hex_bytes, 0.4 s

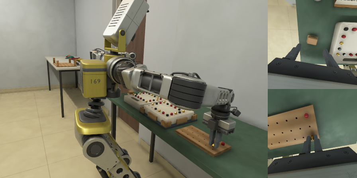R 352 395 638, 0 100 0, 52 0 -85, 12. L -4 320 1404, 0 100 0, 35 0 -94, 76. Base. Camera 429, 1 27 96, 100 -5 0

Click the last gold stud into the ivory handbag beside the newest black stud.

8046C85C9800800800FFF8008008008008008004FA800800800
